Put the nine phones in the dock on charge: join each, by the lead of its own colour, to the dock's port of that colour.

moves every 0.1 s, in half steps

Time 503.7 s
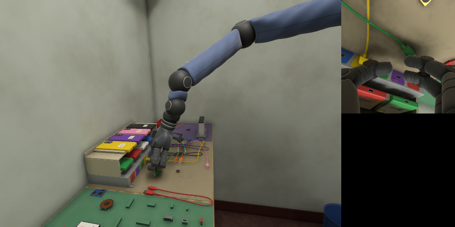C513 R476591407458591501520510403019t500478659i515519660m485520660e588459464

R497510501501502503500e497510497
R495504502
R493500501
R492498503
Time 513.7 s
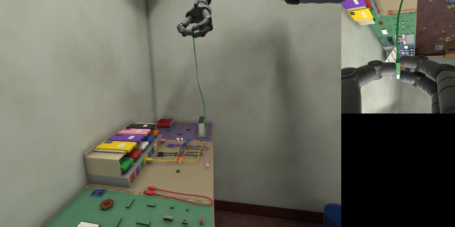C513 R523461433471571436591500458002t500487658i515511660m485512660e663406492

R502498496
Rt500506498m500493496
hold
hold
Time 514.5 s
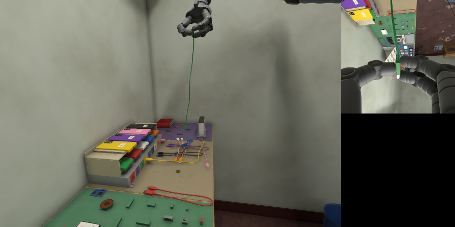C513 R523461433471571436591499458002t500487658i515511660m485512660e663405492

hold
hold
hold
hold
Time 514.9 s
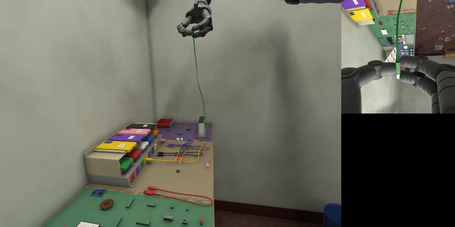C513 R523461433471571436591499458002t500487658i515511660m485512660e663405492

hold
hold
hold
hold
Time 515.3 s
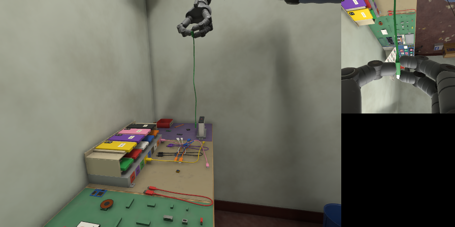C513 R523461433471571436591499458002t500487658i515511660m485512660e663405492

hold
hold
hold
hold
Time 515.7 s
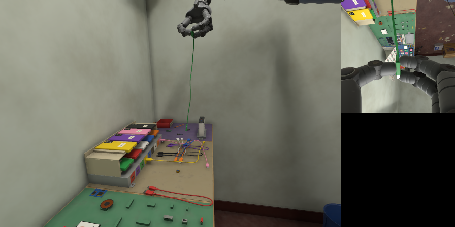C513 R523461433471571436591499458002t500487658i515511660m485512660e663405492

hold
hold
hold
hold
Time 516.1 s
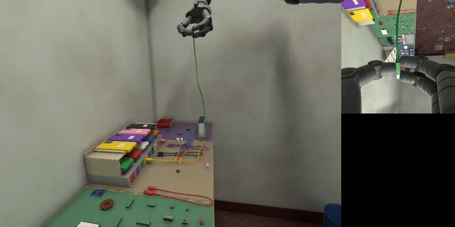C513 R523461433471571436591499458002t500487658i515511660m485512660e663405492

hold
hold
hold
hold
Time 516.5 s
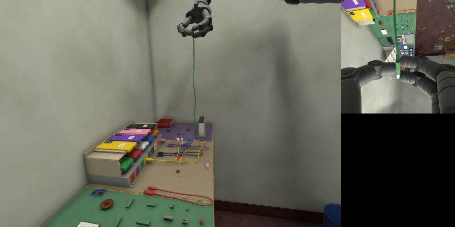C513 R523461433471571436591499458002t500487658i515511660m485512660e663405492

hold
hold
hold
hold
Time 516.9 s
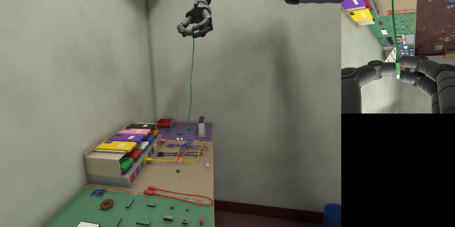C513 R523461433471571436591499458002t500487658i515511660m485512660e663405492

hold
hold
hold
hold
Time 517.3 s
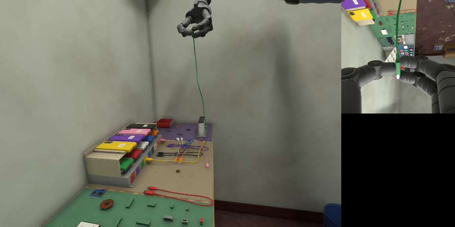C513 R523461433471571436591499458002t500487658i515511660m485512660e663405492

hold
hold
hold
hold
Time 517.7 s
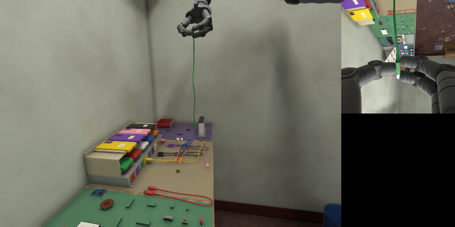C513 R523461433471571436591499458002t500487658i515511660m485512660e663405492

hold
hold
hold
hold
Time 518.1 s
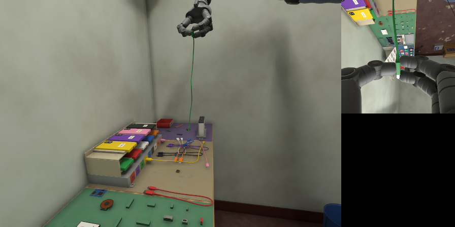C513 R523461433471571436591499458002t500487658i515511660m485512660e663405492

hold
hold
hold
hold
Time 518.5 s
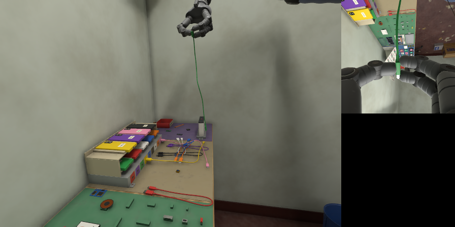C513 R523461433471571436591499458002t500487658i515511660m485512660e663405492

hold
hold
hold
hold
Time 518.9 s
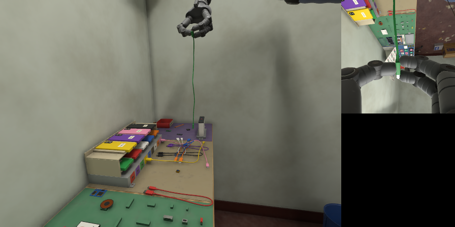C513 R523461433471571436591499458002t500487658i515511660m485512660e663405492

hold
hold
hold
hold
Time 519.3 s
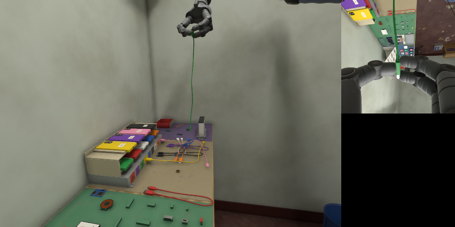C513 R523461433471571436591499458002t500487658i515511660m485512660e663405492

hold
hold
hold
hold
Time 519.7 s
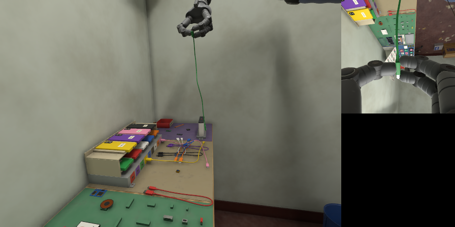C513 R523461433471571436591499458002t500487658i515511660m485512660e663405492

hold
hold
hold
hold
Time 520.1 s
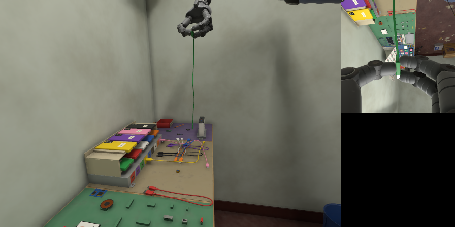C513 R523461433471571436591499458002t500487658i515511660m485512660e663405492

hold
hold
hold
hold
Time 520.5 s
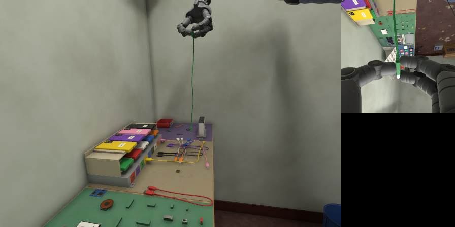C513 R523461433471571436591499458002t500487658i515511660m485512660e663405492

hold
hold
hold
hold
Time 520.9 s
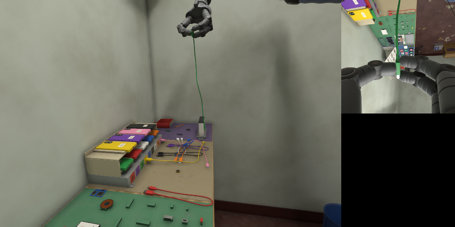C513 R523461433471571436591499458002t500487658i515511660m485512660e663405492

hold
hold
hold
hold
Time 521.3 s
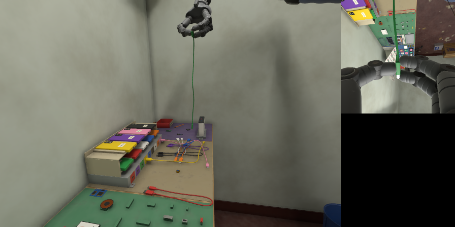C513 R523461433471571436591499458002t500487658i515511660m485512660e663405492

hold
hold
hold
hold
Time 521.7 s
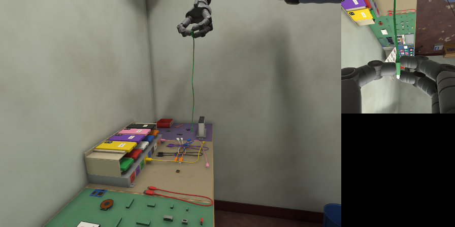C513 R523461433471571436591499458002t500487658i515511660m485512660e663405492

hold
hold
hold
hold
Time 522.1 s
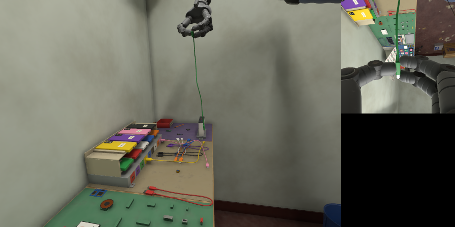C513 R523461433471571436591499458002t500487658i515511660m485512660e663405492

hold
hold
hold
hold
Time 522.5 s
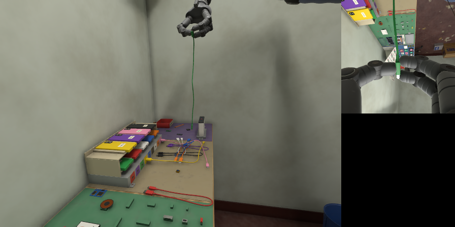C513 R523461433471571436591499458002t500487658i515511660m485512660e663405492

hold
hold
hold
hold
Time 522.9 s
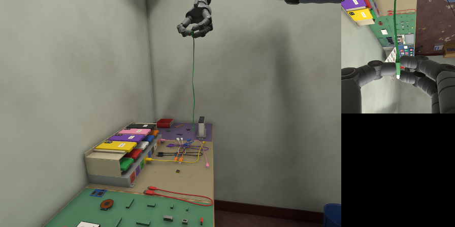C513 R523461433471571436591499458002t500487658i515511660m485512660e663405492

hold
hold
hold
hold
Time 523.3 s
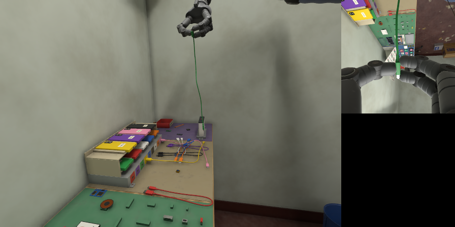C513 R523461433471571436591499458002t500487658i515511660m485512660e663405492

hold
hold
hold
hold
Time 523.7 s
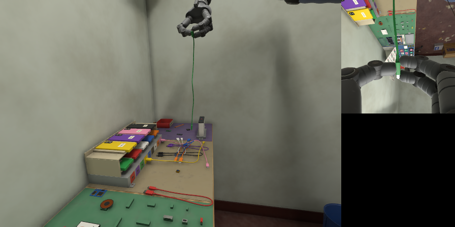C513 R523461433471571436591499458002t500487658i515511660m485512660e663405492

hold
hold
R502502496
R502524496e499506502
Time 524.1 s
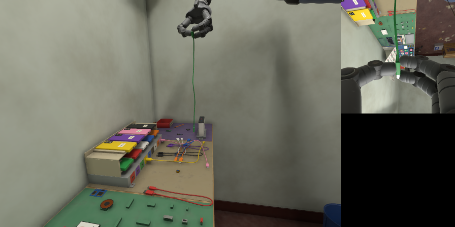C513 R523462433471571436591499458002t500487658i515511660m485512660e663406492

R502550496
R502572496
R502590496
R501594492
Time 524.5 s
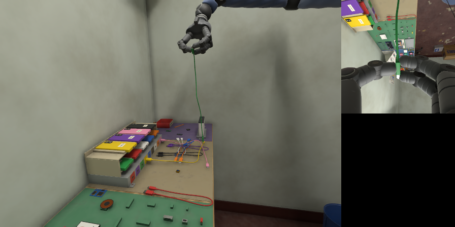C513 R523480433471571436591499458002t500487658i515511660m485512660e663412494

R498590484e490536509
R497582471
R494574456502500501500
R490570442504504500500
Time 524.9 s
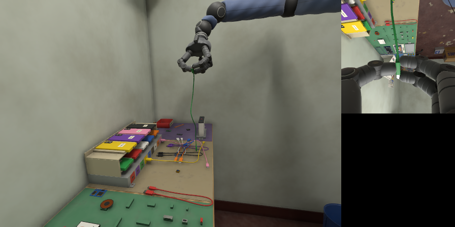C513 R521499426471571436591499458002t500487658i515511660m485512660e658419496

R484564428507506499500
R479562415508508497500e446516490
R476562406510510496500e436512487
R473568402513516495500e424512479
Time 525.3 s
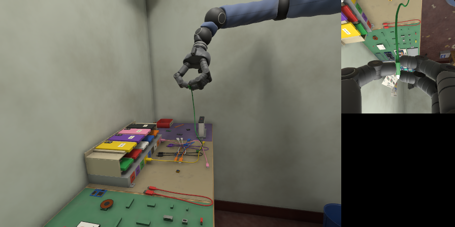C513 R516514407470576443588499452002t500487658i515511660m485512660e646423494

R470574410514522493500e417514474
R467582423515532491500e413520470
R464592435517544490500e408524466
R462598452519552486500e395526454
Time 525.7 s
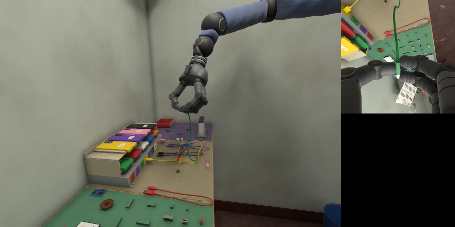C513 R507534392463585461572499430002t500487658i515511660m485512660e626426487

R457602469518558484500e386528442
R452602486517562481500e383530432
R446604499518564477500e376534418
R440600514514562476500e381538412
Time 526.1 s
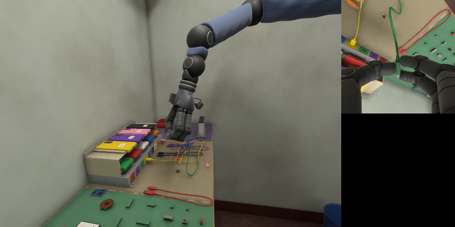C513 R496558391467593487533499406002t500487658i515511660m485512660e600433472

R438596524513560475500
R438594530509560473500
R441592532507556473500
R447584530504546474500
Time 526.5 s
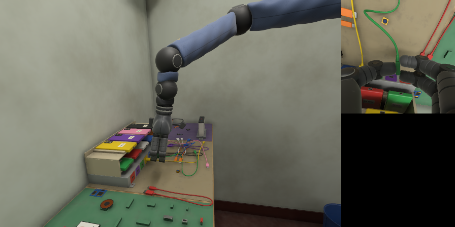C513 R483580398485599502491500400002t500487658i515511660m485512660e579445454

R453576526501538477500e432564418
R462566519500528480500e443560424
R469556513500520485500
R482542508499512491500
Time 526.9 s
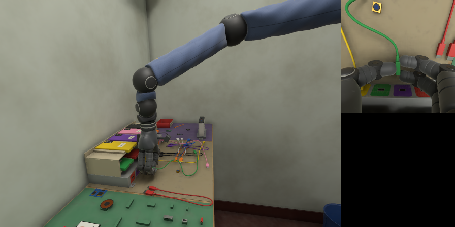C513 R475594402500600501473501404002t500487658i515511660m485512660e567458439

R494528504t500504499i500494497m500494497
R502516501t500501499i500498499m500498499
R501504498502500501500t500499500i500501500m500501500
Rt500498500i500502500m500502500
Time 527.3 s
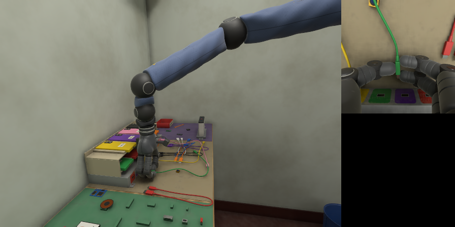C513 R475598403501600501472502404005t500485659i515512660m485513660e565462436

Rt500497500i500504500m500503500
Rt500496500i500504500m500504500
Rt500491500i500510500m500509500
Rt500493500
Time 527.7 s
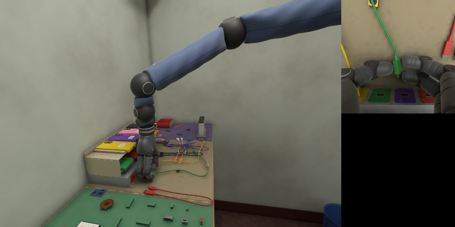C513 R475598403501600502472502404019t500478659i515519660m485520660e565462436

hold
hold
hold
hold
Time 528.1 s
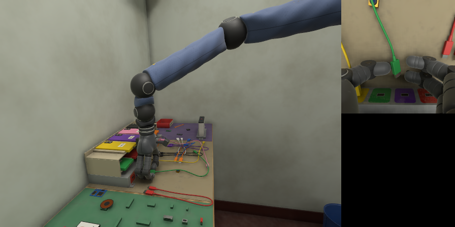C513 R475598403501600502472502404025t500475659i515523660m485523660e565462436

R503494499t500504500i500497500m500497500
R504484502t500504499i500498499m500498499
R502470505501500503500t500503500i500497500m500497500
R500456504502500510500t500502499i500498499m500498499
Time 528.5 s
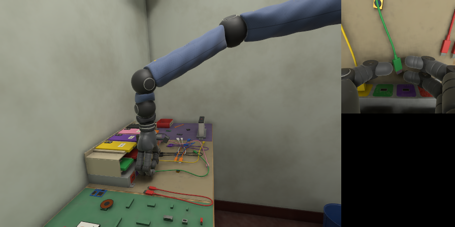C513 R475593404499600502471502404019t500479658i515520660m485521660e566460438

R499446502502500516500t500500501i500499500m500499500
R498446499501500518500t500502499i500498499m500498499
R500456500503500514500t500499500i500500501m500500501
R499476497501500507500
